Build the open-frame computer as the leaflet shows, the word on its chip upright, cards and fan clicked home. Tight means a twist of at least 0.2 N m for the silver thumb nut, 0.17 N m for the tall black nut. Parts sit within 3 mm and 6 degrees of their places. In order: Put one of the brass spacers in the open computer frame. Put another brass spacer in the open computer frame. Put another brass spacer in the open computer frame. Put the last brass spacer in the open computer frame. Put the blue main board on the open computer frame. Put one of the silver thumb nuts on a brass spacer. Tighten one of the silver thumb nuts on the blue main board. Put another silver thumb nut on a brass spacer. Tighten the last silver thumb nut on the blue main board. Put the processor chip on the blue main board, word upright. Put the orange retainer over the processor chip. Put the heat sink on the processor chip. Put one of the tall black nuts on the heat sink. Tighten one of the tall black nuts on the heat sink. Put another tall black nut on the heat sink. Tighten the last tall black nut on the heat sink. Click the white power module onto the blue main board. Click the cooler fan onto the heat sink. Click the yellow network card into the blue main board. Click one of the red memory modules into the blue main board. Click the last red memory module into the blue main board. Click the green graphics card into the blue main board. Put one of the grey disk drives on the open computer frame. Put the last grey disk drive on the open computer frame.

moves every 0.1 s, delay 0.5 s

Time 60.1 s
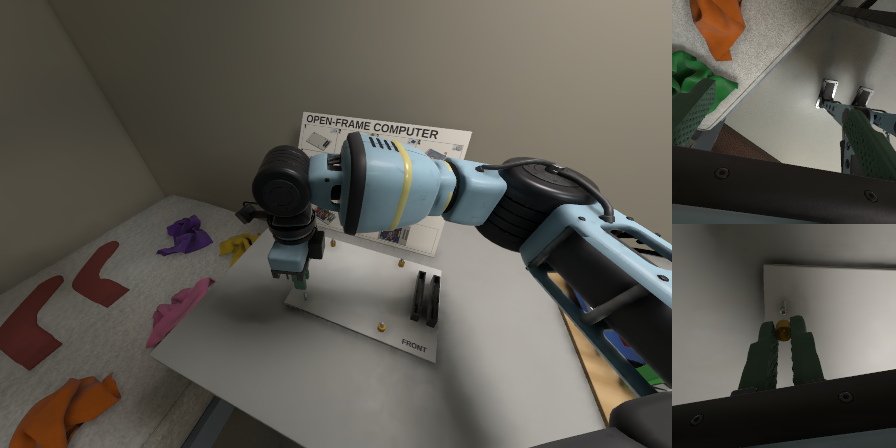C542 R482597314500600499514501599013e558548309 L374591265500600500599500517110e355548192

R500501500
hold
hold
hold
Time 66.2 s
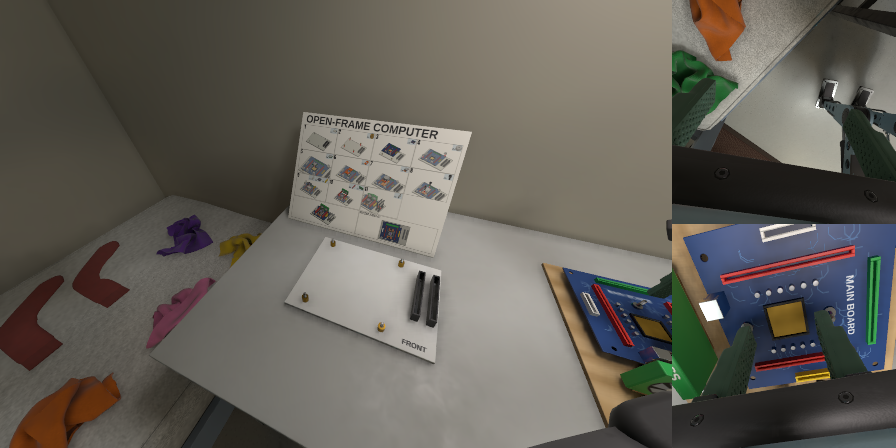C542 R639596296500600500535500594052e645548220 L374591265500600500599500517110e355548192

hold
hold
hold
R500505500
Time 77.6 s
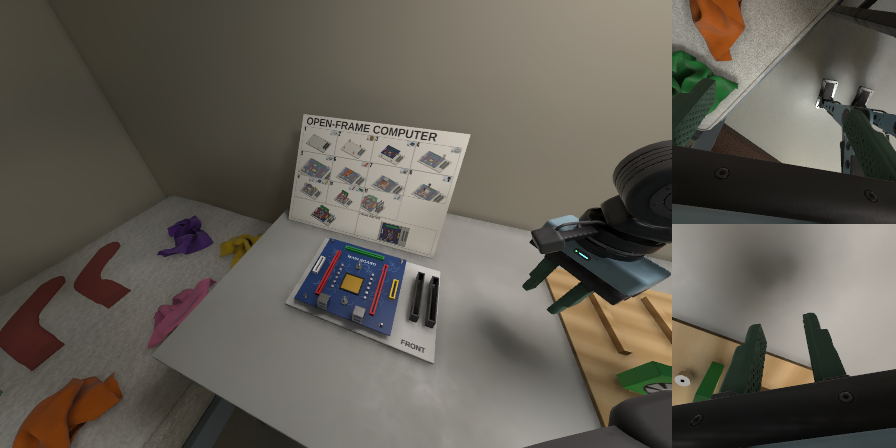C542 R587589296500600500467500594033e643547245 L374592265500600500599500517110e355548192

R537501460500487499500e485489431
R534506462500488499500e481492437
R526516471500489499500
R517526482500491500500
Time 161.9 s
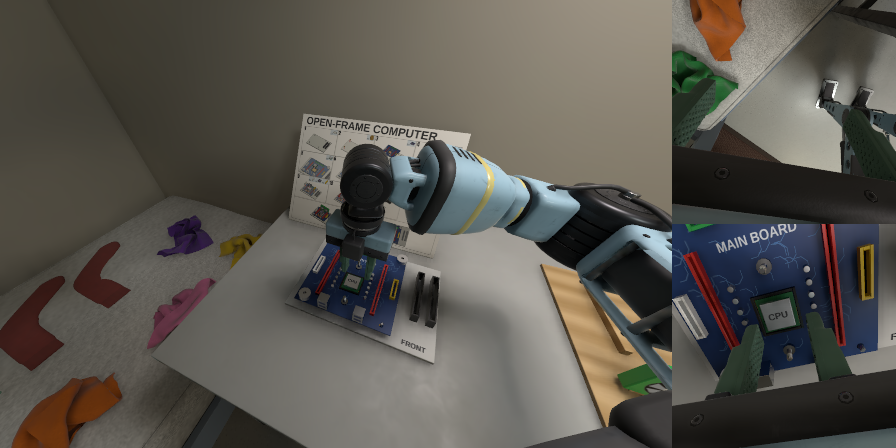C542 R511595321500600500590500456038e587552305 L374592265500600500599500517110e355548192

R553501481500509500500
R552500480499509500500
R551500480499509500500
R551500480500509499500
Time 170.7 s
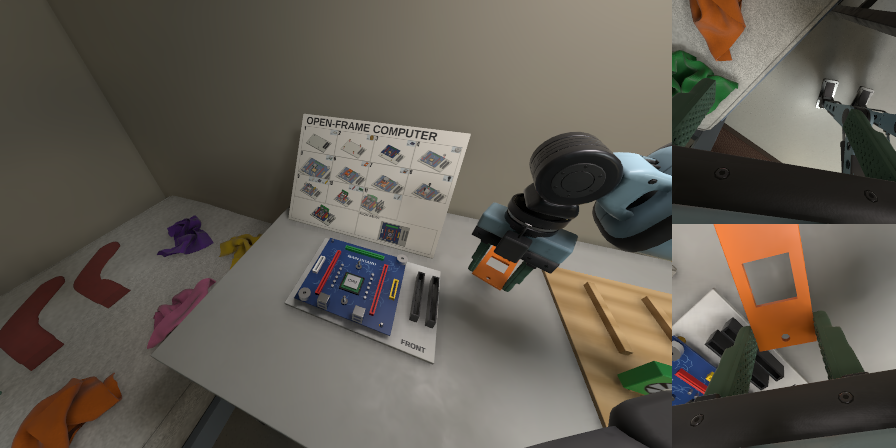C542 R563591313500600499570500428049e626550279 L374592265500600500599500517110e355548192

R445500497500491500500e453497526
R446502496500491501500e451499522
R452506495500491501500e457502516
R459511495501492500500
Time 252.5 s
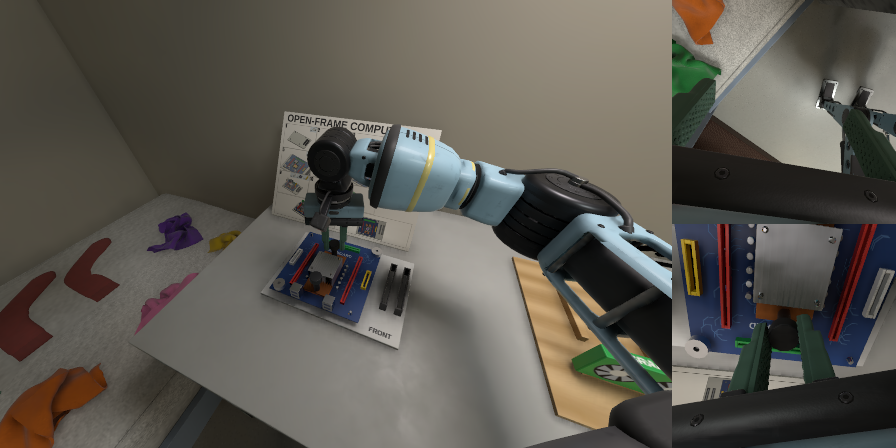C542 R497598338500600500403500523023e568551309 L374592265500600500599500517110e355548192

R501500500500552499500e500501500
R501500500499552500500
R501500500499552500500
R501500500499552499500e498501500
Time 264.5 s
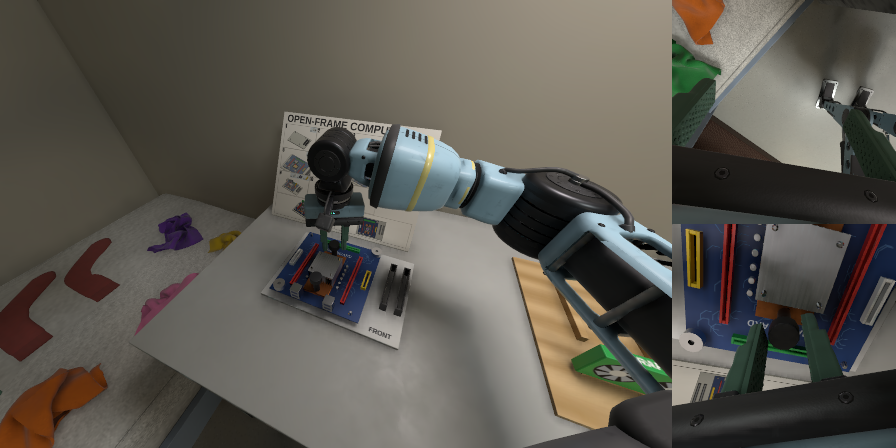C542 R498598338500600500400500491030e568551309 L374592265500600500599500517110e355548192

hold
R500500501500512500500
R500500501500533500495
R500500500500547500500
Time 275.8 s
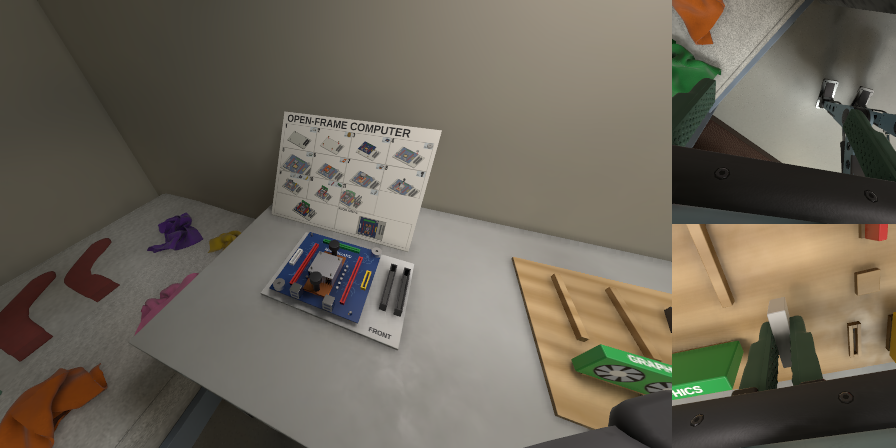C542 R643595280500600499593500463012e642545204 L374592265500600500599500517110e355548192

R454497530
R452497528
R451497526
R451497524
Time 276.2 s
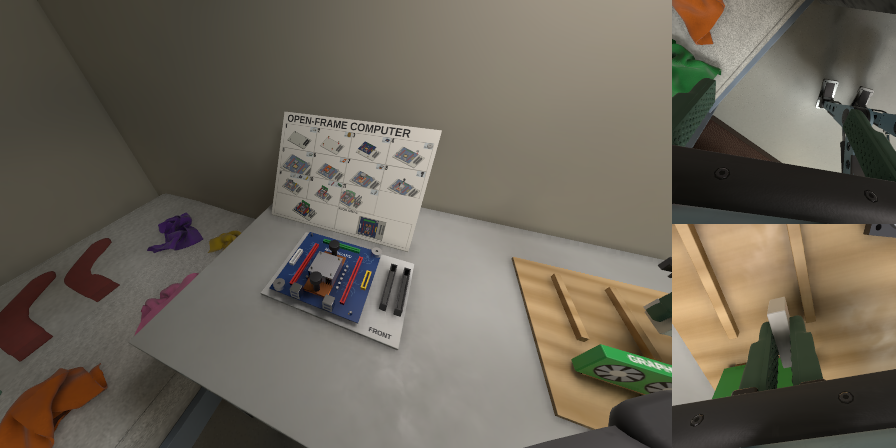C542 R626594297500600500593500463012e645546224 L374592265500600500599500517110e355548192

R450497523500501500500
R449497521
R448497519e480500544
R448497518
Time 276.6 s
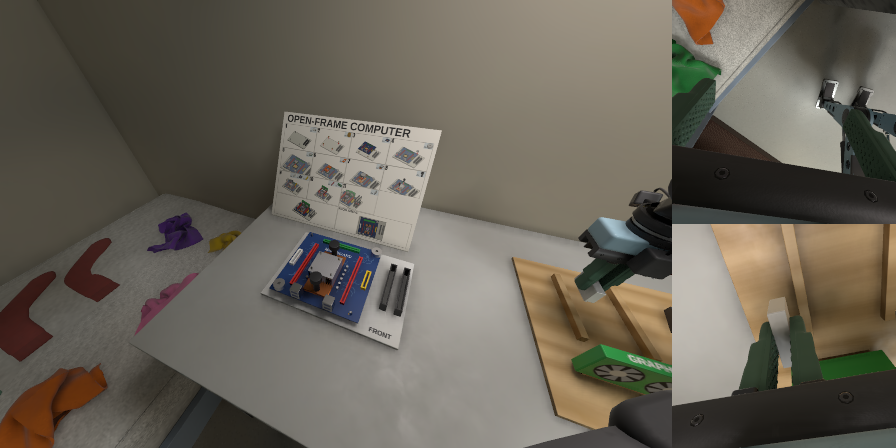C542 R605592310500600500593500463012e643547244 L374592265500600500599500517110e355548192

R447496517
R446497516
R447497515e465498540
R447497513e463497537
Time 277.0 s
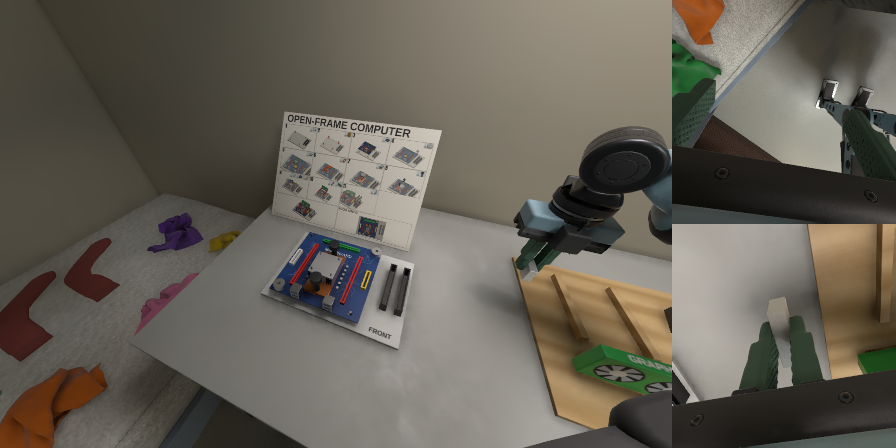C542 R583591319500600500592500462012e635549265 L374592265500600500599500517110e355548192

R447496512e461498534
R446497511e459497531
R446497510
R446497510500501500500
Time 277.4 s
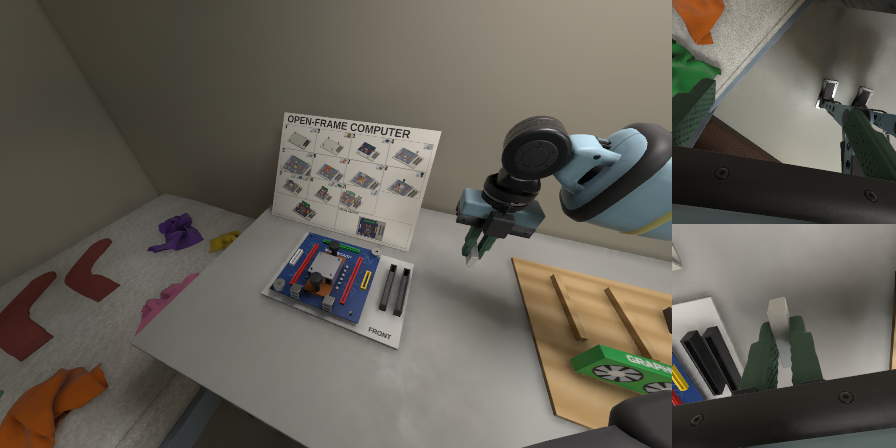C542 R560590327500600500592500462012e621549284 L374593265500600500599500517110e355548192

R446497509
R445497508
R445497507
R445497507e450493511
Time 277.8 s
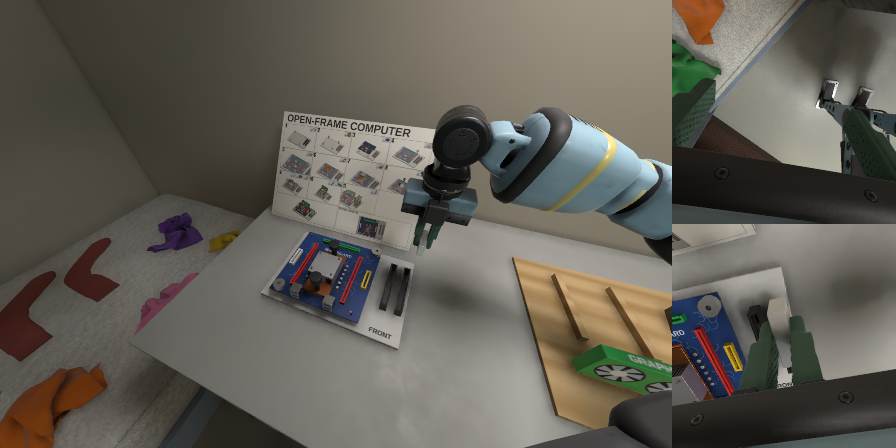C542 R537588332500600500592500462012e603547298 L374592265500600500599500517110e355548192

R446497507e450492507
R445497506e446495504
R446500505e447496500
R448504504
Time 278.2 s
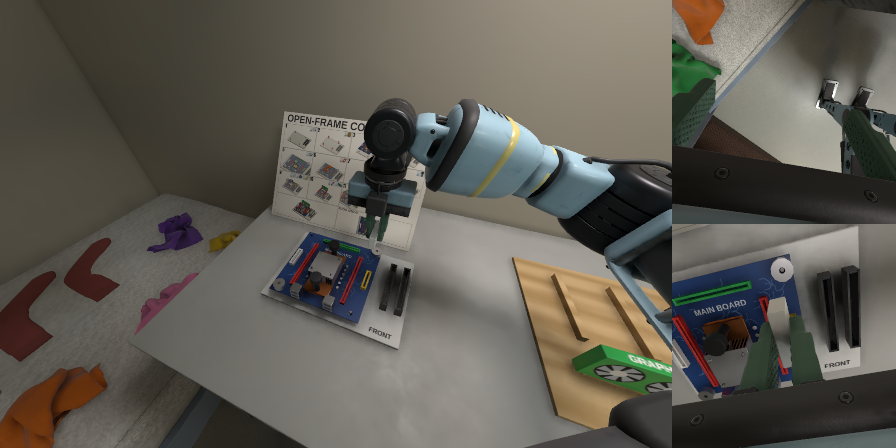C542 R513587336500600499592499461012e581547307 L374592265500600500599500517110e355548192

R458513503
R470522502
R485526502501501501500
R495525501
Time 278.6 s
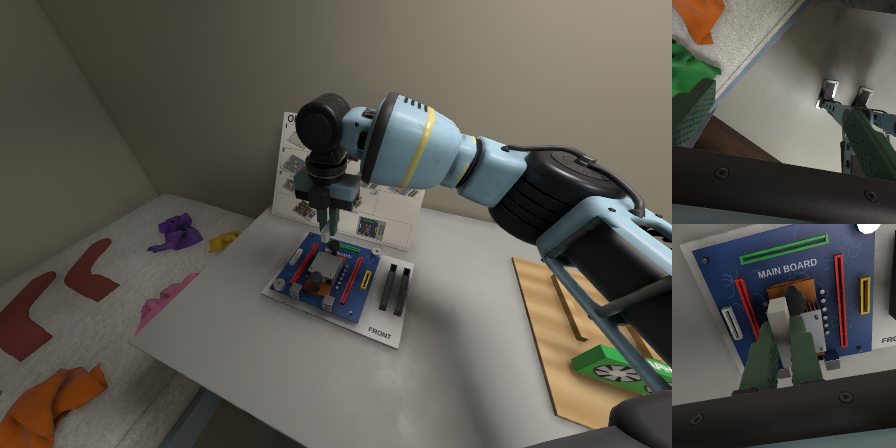C542 R489586339500600499592499461012e557544309 L374592265500600500599500517110e355548192

R500520500500500500500
R501513500
R500507500
R500504500
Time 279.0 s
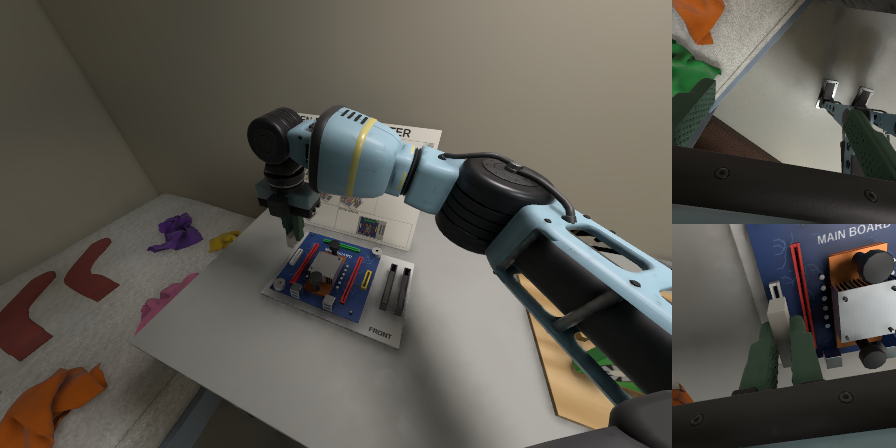C542 R475594340500600500592500461012e543547307 L374592265500600500599500517110e355548192

hold
hold
hold
R500501500
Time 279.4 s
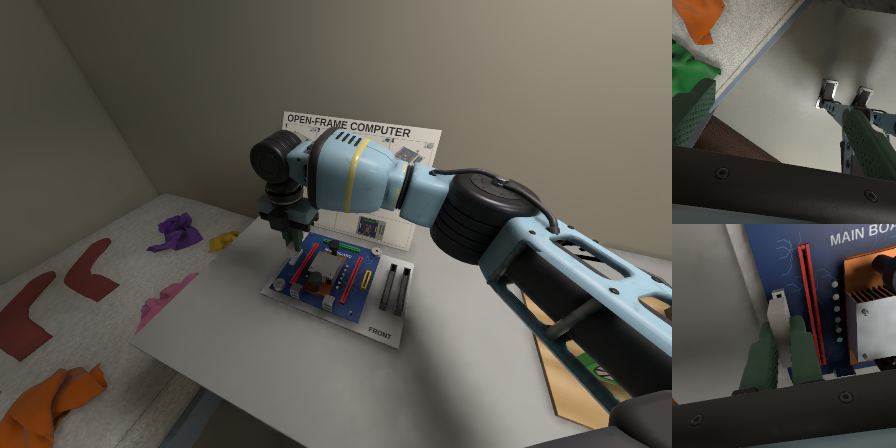C542 R475600340500600500592500461012e543551307 L374592265500600500599500517110e355548192

R500503501
R500504501
R500504500
R500504500
R500504500
R500504500
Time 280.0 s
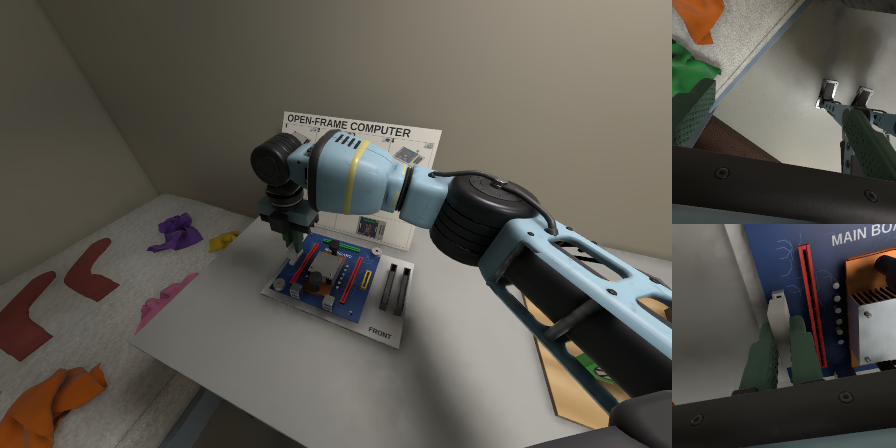C542 R475601340500600500592500461012e543551307 L374592265500600500599500517110e355548192

R500505499
R500507500
R500509500
R500512500
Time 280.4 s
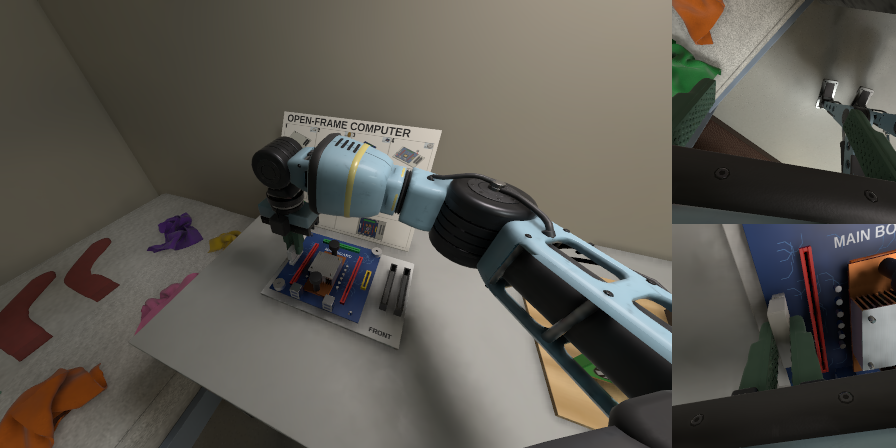C542 R475603341500600500592500461012e543552307 L374592265500600500599500517110e355548192

R500515500
R500516500e500503500
R500516500e500503500
R500517500e502508499
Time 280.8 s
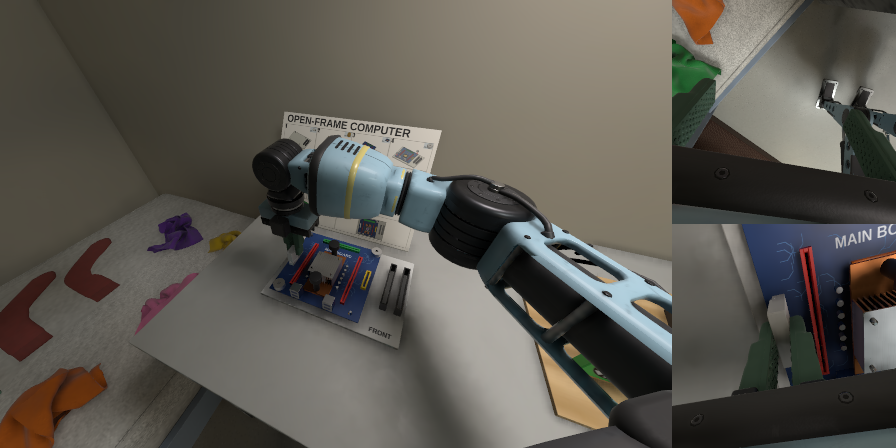C542 R475603341500600500592500461012e543553307 L374592265500600500599500517110e355548192

hold
hold
hold
R500511500
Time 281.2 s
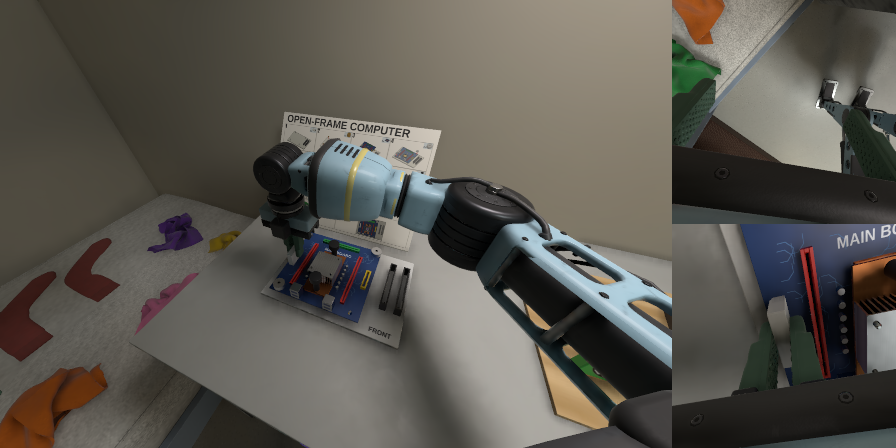C542 R474605341500600500592500461012e543553307 L374592266500600500599500517110e355548192

R500506500
R500502500
R500500500
R500499500
R500498500
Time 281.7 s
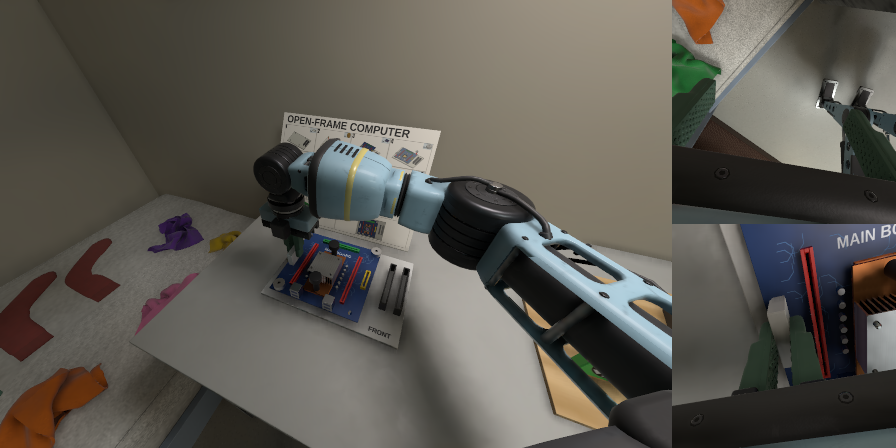C542 R475605341500600500592500461012e543553307 L374592266500600500599500517110e355548192

hold
hold
R500498500500500500510
hold
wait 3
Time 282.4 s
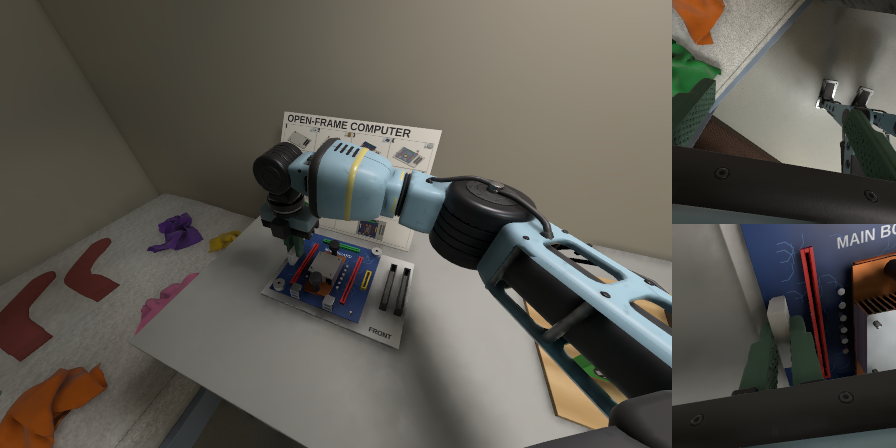C542 R475605340500600500592500461012e543553307 L374592265500600500599500517110e355548192

hold
R500493500
R500483500
R500471500500499500500
R503465497500497500500
R517468488500495500500e522482504
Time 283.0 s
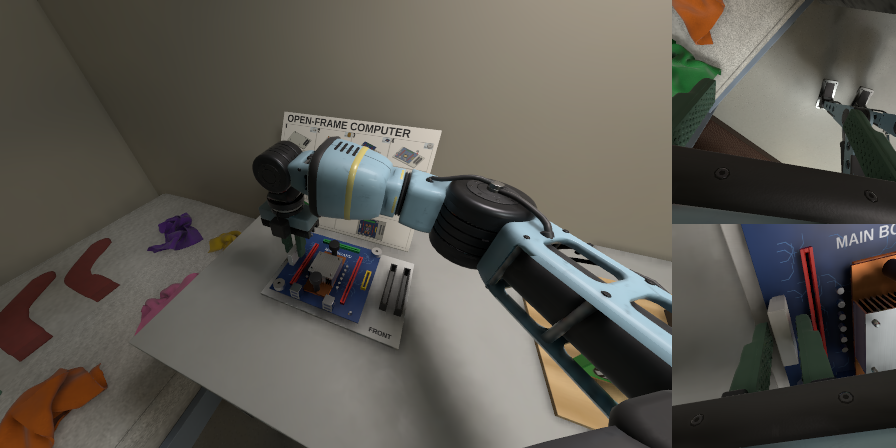C542 R475604341500600500592500461022e543552307 L374592265500600500599500517110e355548192

R533477478500492500500
R544489474499491500500
R548497474499491500540
R549502476499491500540
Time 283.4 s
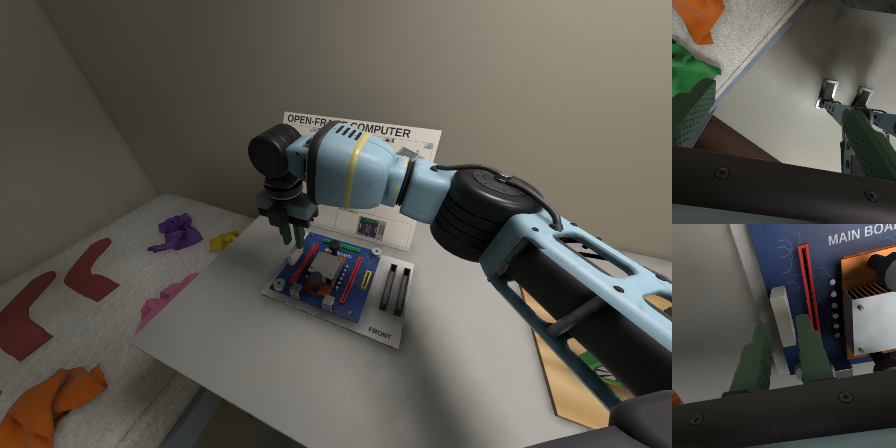C542 R475593340500600500593500462022e544547307 L374592265500600500599500517110e355548192

R550503478499490500540
R551503480499490500529e551502491
R552503482500491499500
R552503483500491499500
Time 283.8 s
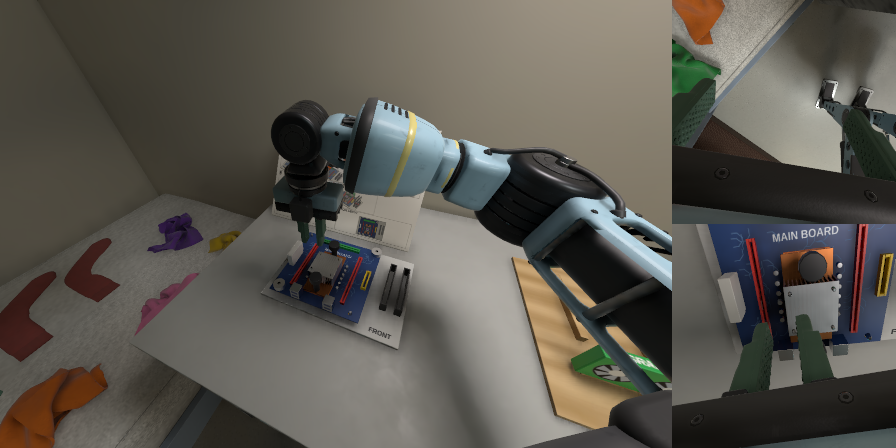C542 R492587330500600500597500474023e564545309 L374592265500600500599500517110e355548192

R553504484499491500500
R553503486499490500500
R553503487499490500500
R553503487499491500500
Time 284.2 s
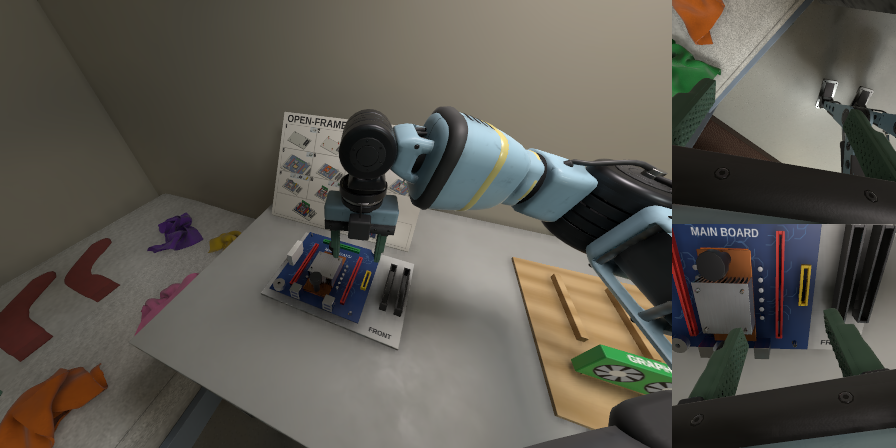C542 R514588321500600501599500488066e587547305 L374592265500600500599500517110e355548192

R554503488500491499500e545498463
R553503489500491499500
R553502490500491500500
R554503491499491500500
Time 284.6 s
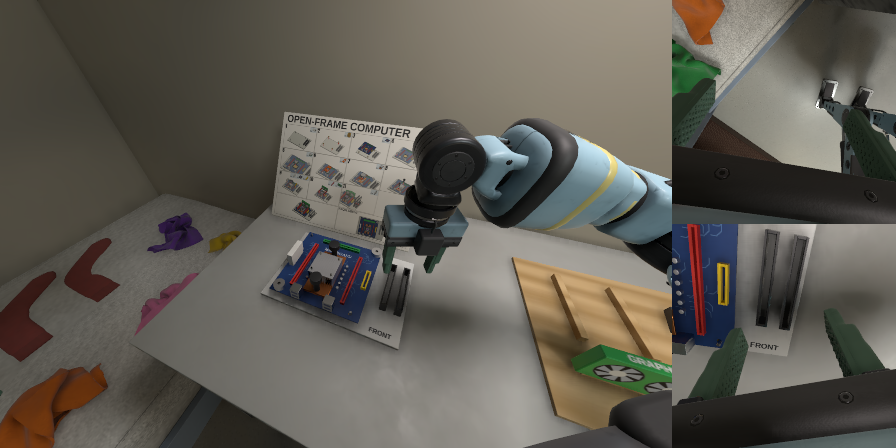C542 R536589314499600500600501503066e609549294 L374592265500600500599500517110e355548192

R553502492500491500500
R553502492500490499500
R553502493500490499500
R554503493500491500500
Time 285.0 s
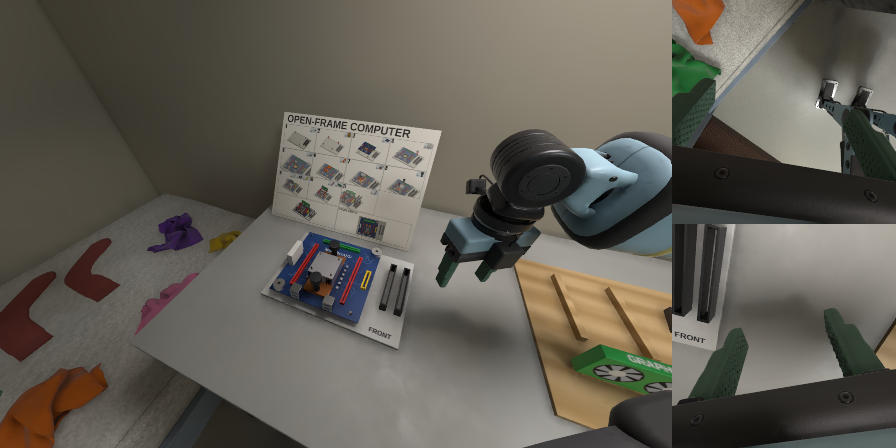C542 R560590309500600500599500517066e628549276 L374592265500600500599500517110e355548192

R554503493500491500500
R554502494500491499500
R554502495500490499500e507498464
R554503495500490500500
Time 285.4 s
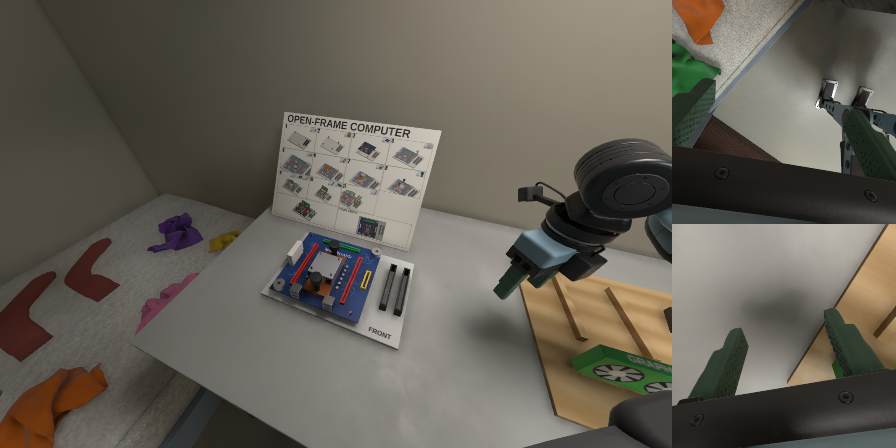C542 R583591305500600500595500531066e640548255 L374592265500600500599500517110e355548192

R554503495500491500500
R553502495500491499500
R553502495500490499500
R554503496500490500500e500500486
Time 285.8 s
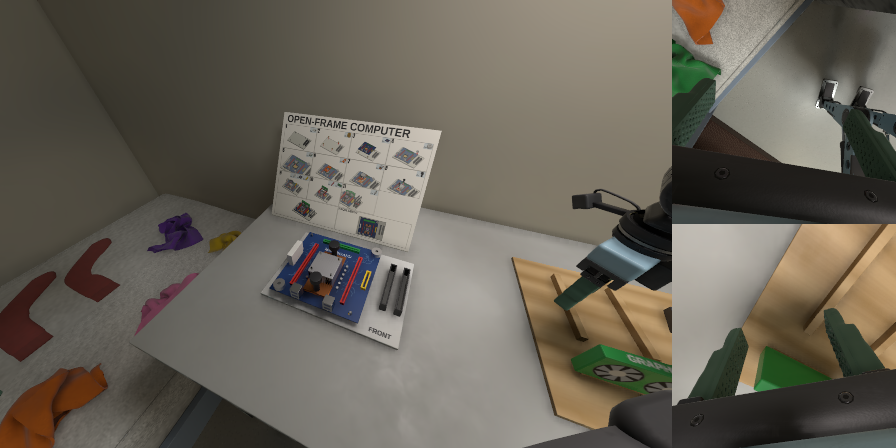C542 R607592302500600500590500544066e644546236 L374592265500600500599500517110e355548192

R554503496500491500500e500502490
R553503497500491499500e500501494
R552505497500490499500e500500499
R546508498500490500500e500501502
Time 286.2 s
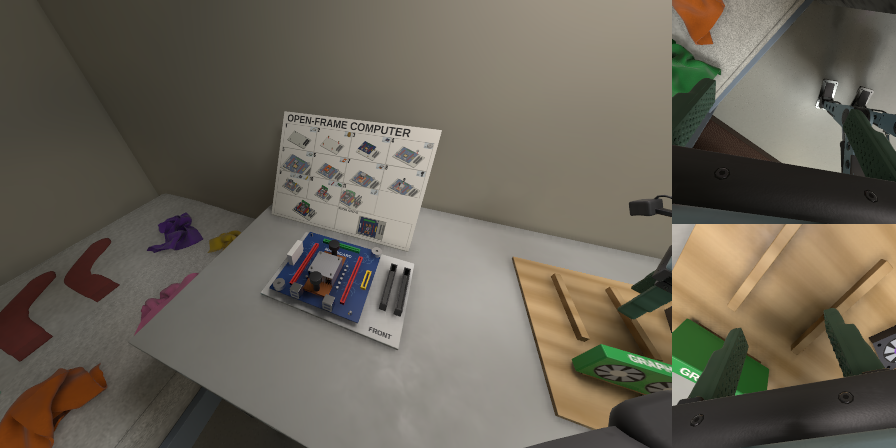C542 R630593299500600500583500556066e645544225 L374592265500600500599500517110e355548192

R538512498500491499500
R526516499501491499500
R515519500501492499500
R507516500
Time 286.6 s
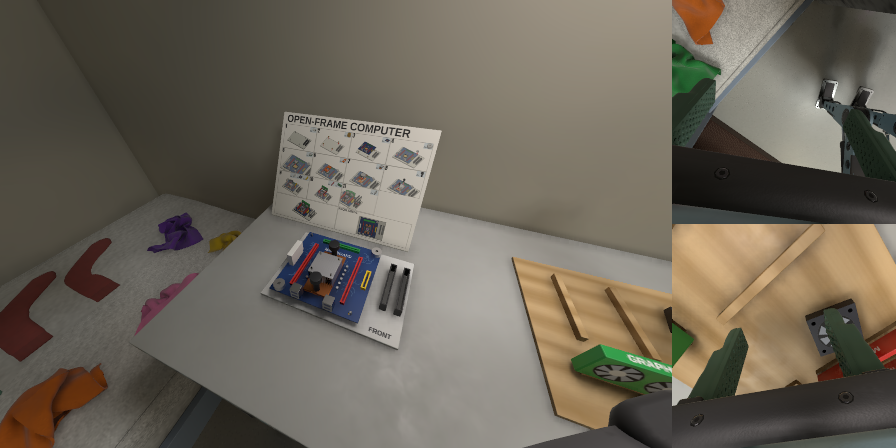C542 R654595298499600500574501567066e645545222 L374592265500600500599500517110e355548192

R501511500500499500500
R499507501
R499504501
hold
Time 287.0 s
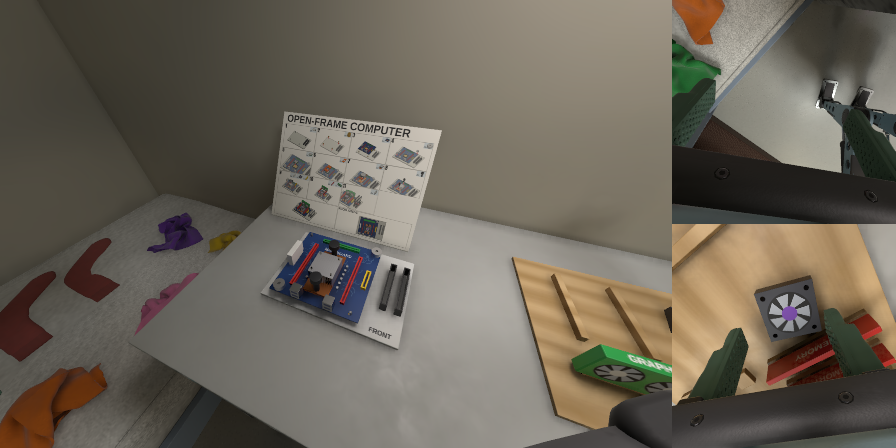C542 R666601297500600500564500576066e645545223 L374592265500600500599500517110e355548192

R500501500
hold
R500500500
hold
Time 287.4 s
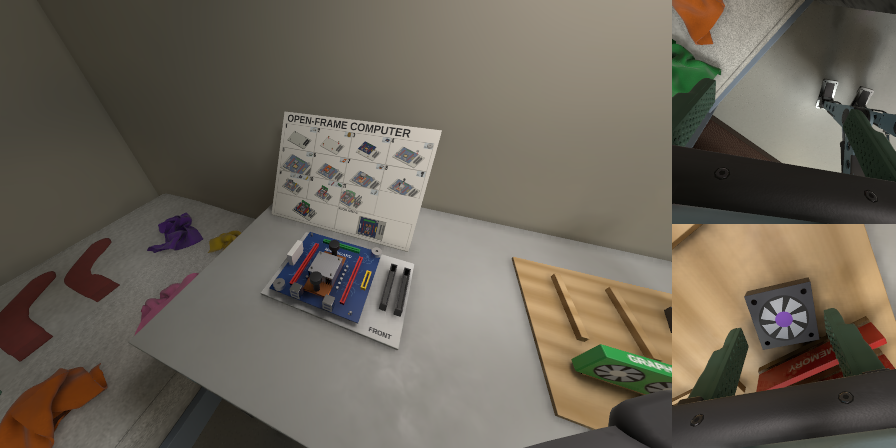C542 R666605297500600500564500577066e645545224 L374592265500600500599500517110e355548192

hold
R500504500
R500509500
R500513500
R500514500
R500512499
R500508500
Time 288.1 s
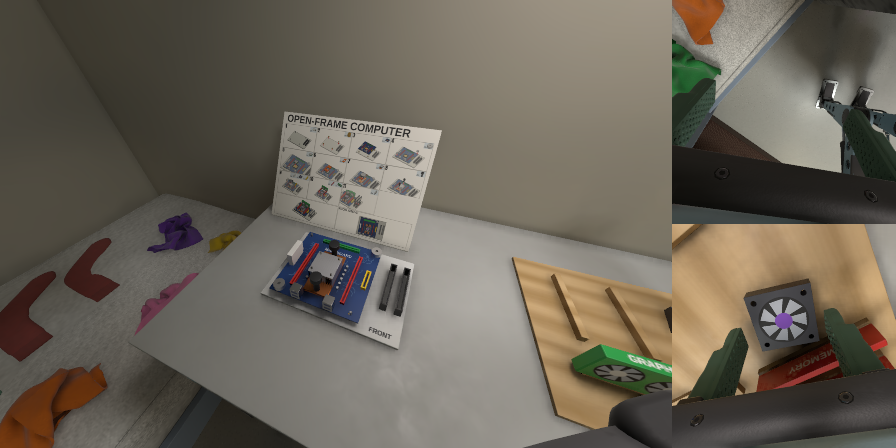C542 R666605297500600500564500577066e645545224 L374592265500600500599500517110e355548192

R500504500
hold
hold
R500500500500500500482
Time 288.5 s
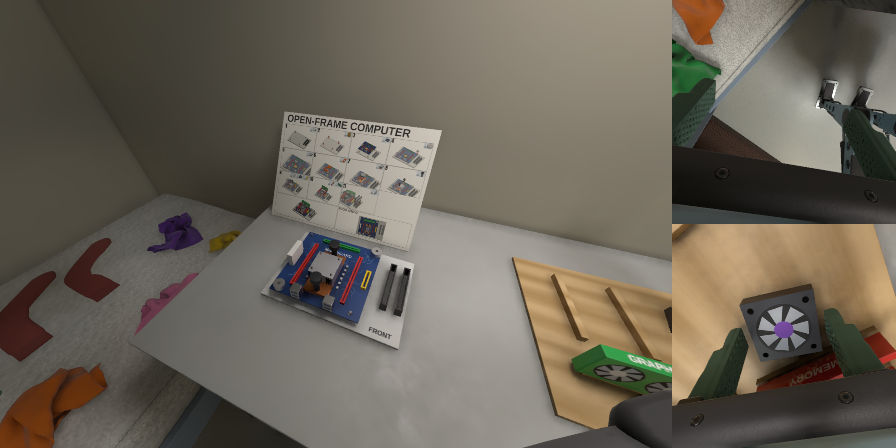C542 R666611297500600500564500577066e645545224 L374592265500600500599500517110e355548192

hold
hold
hold
hold
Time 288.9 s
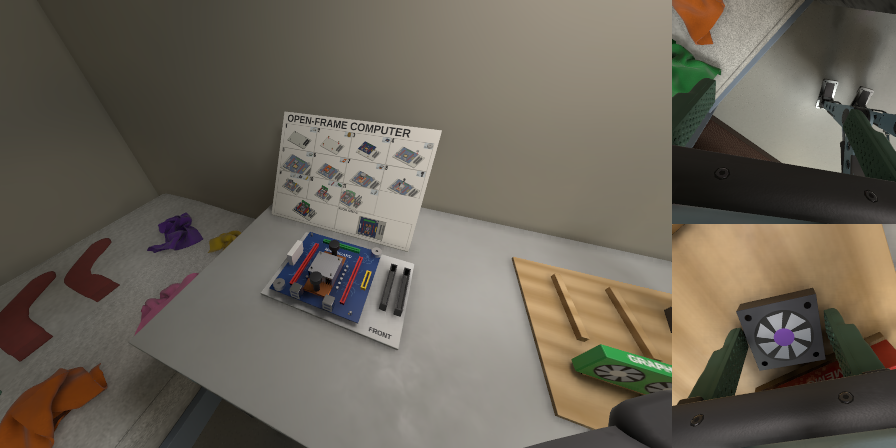C542 R666612297500600500564500577066e645545224 L374592265500600500599500517110e355548192

hold
R500492500
R500482500
R500470500500501500500
R496463500500503500500e500500497
R479466499500506500500e500501494
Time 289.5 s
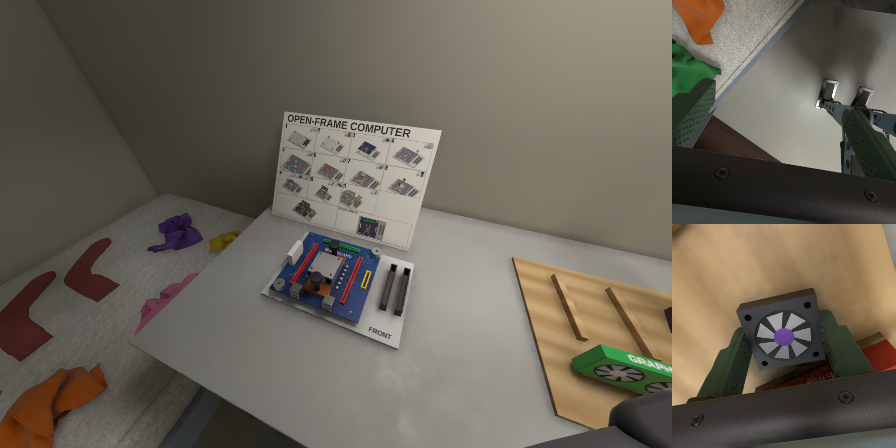C542 R666612297500600500564500577057e645545224 L374592265500600500599500517110e355548192

R462474498499508500500e500501493
R451484499499510500500
R447492501500511500500
R445496502500510500500
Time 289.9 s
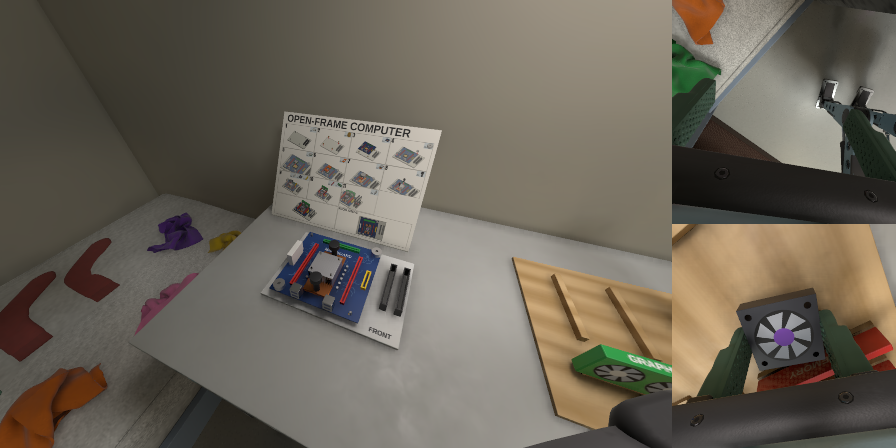C542 R666603297500600500565500576057e645545223 L374592265500600500599500517110e355548192

R445497503500510501500
R445498505499511501500
R445498506499511501500e501505520
R444498507500510501500
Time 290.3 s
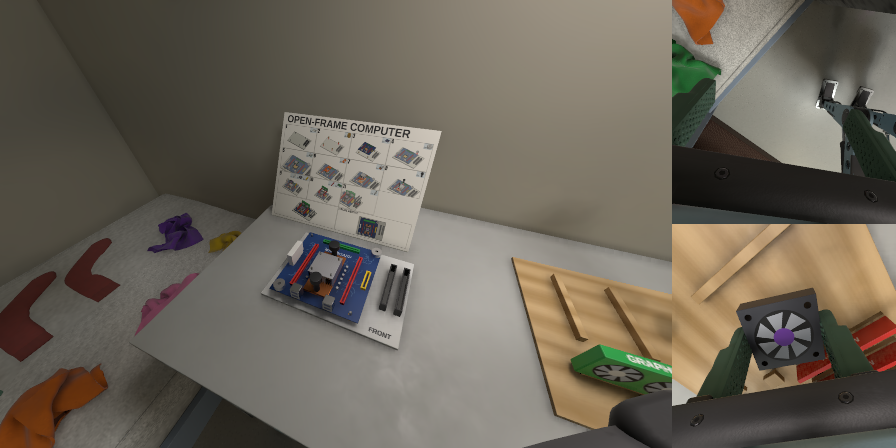C542 R649593297501600500574499567057e645545221 L374593265500600500599500517110e355548192

R446497508500510501500
R446498508500510501500
R446498509500511500500
R445497509500511500500
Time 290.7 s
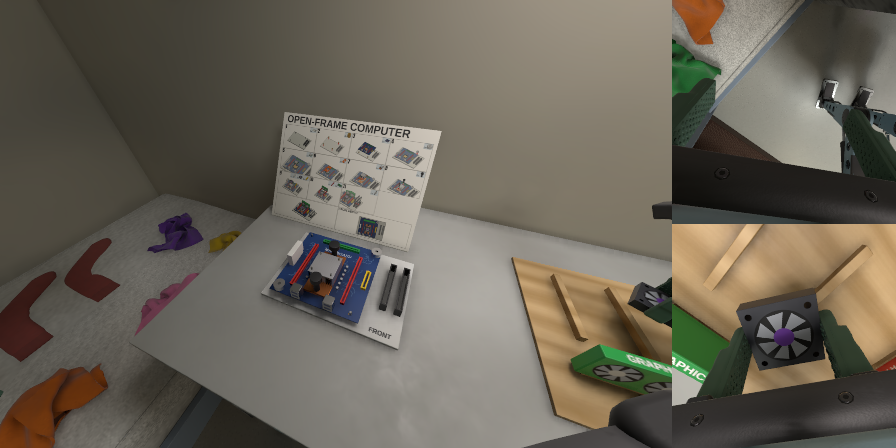C542 R625592298501600500584499554057e645545227 L374593265500600500599500517110e355548192

R446497510500511501500
R447497510500511501500
R447497510500510500500
R446497511500510500500e472502552
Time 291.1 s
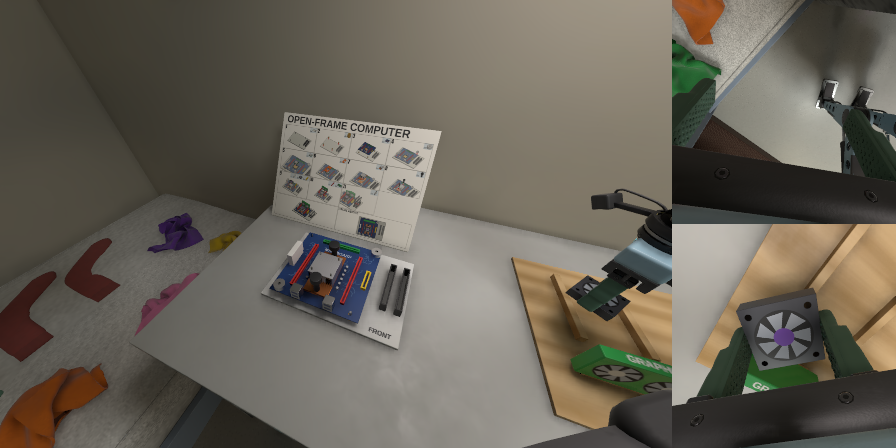C542 R602591302500600500591500541057e643547242 L374593266500600500599500517110e355548192

R446497512500511500500e470500549
R446497512500511501500e465501547
R447498511500510501500e462499543
R448498511500510500500
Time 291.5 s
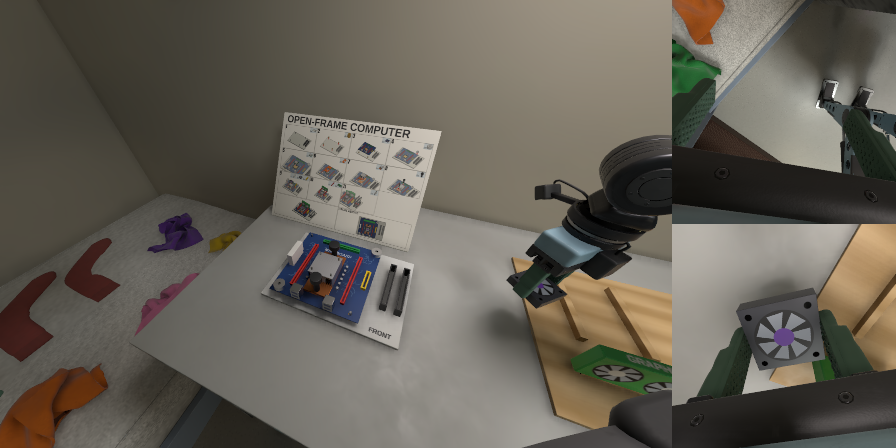C542 R578589307500600500597500525057e636549263 L374593265500600500599500517110e355548192

R447497512500511500500
R446498512500511500500
R447497513501510500500
R448497513501510501500
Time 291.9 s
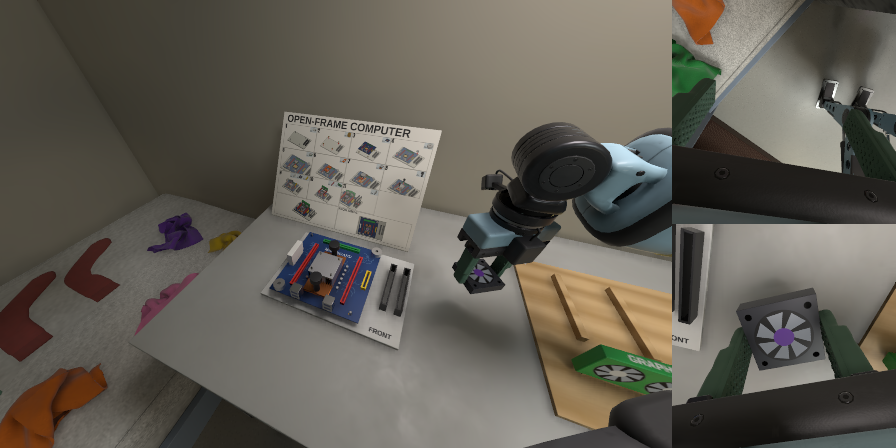C542 R555588312500600500599500510057e621549284 L374592265500600500599500517110e355548192

R448497513500511501500e453494520
R448498513500511500500
R449499512501510500500
R454504511501510501500
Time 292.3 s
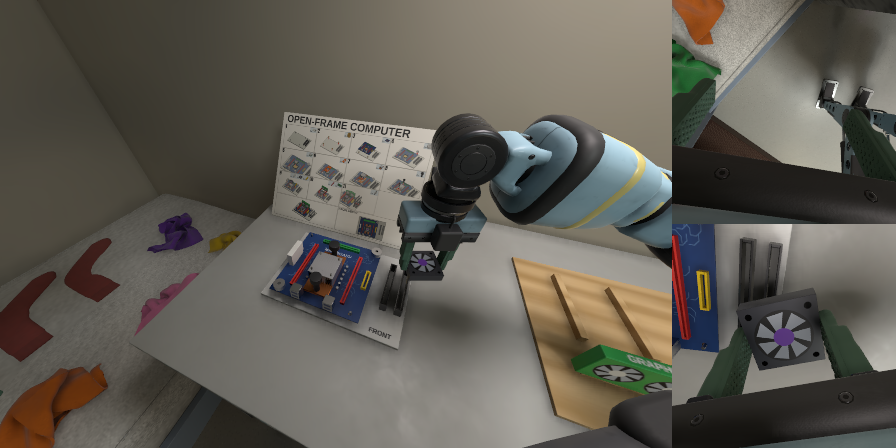C542 R531587317501600500600499494057e600548300 L374592265500600500599500517110e355548192

R461508510500510501500
R473514507500509500500
R484517505501508500500
R494516503501505501500
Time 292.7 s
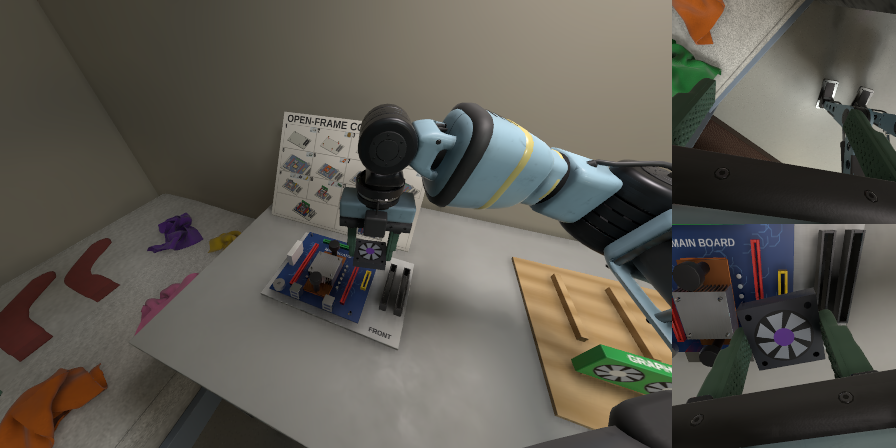C542 R509586323501600500598499478057e578546307 L374592265500600500599500517110e355548192

R499512501
R500507500
R500503499
hold
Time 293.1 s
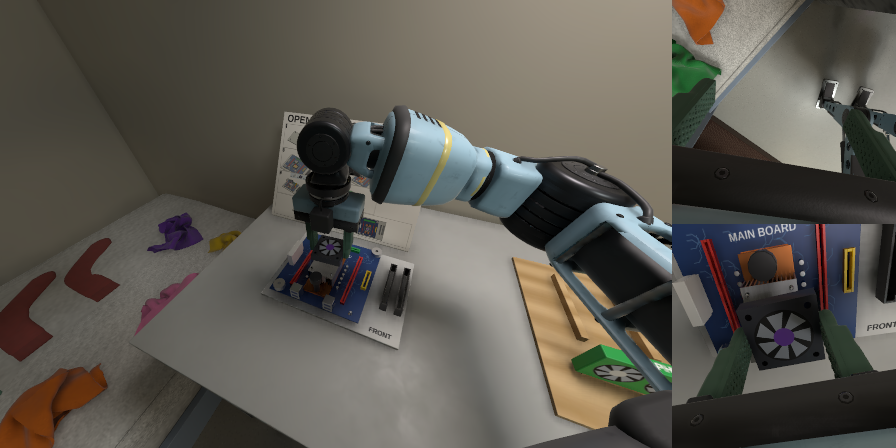C542 R494590327501600500593499464057e566549309 L374592265500600500599500517110e355548192

R501501500
hold
R500500500
hold
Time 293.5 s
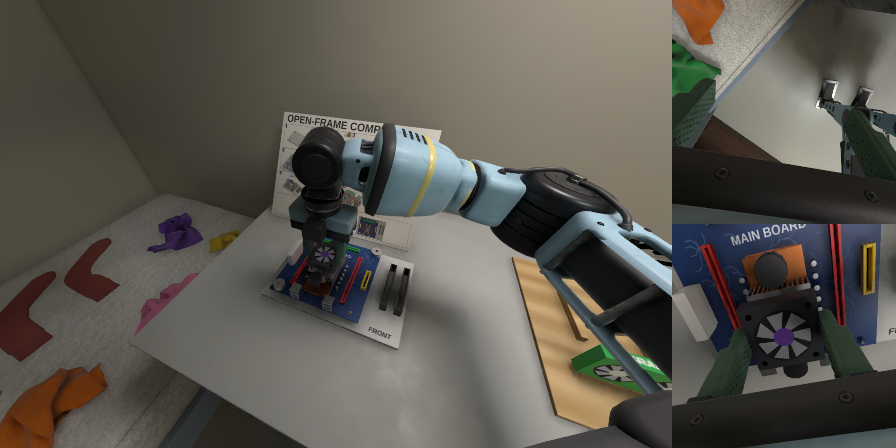C542 R493595328500600500592501461057e566551309 L374592265500600500599500517110e355548192

hold
R500502500
R500504500
R500505500
R500504500
R500504500
R500503500
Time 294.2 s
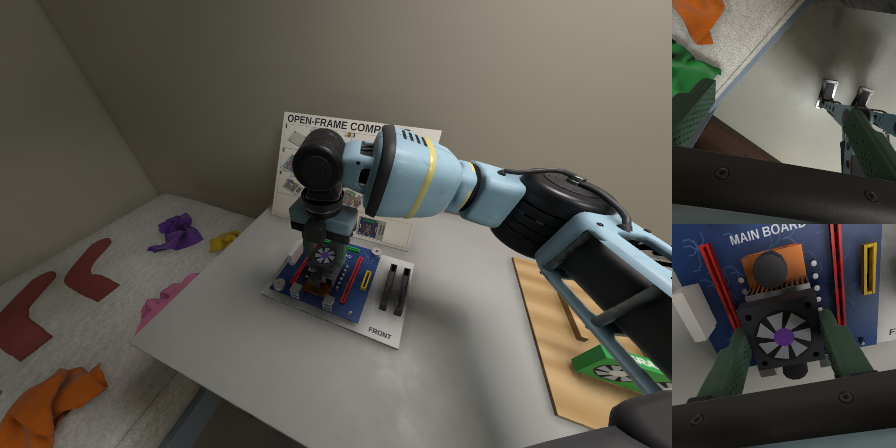C542 R493595328500600500592501461057e566551309 L374592265500600500599500517110e355548192

R500503500
R500502500e501497500
R500504500
R500506500
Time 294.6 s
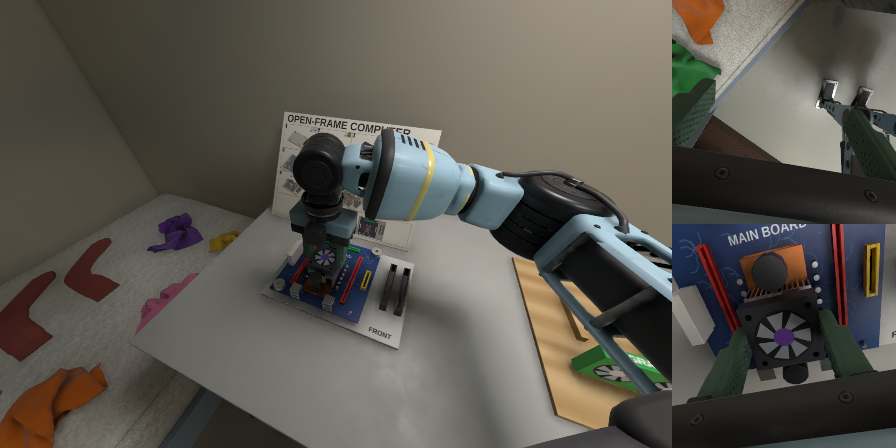C542 R493597328500600500592500461057e566552309 L374592265500600500599500517110e355548192

R500508500
R500511500
R500514500
R500516500
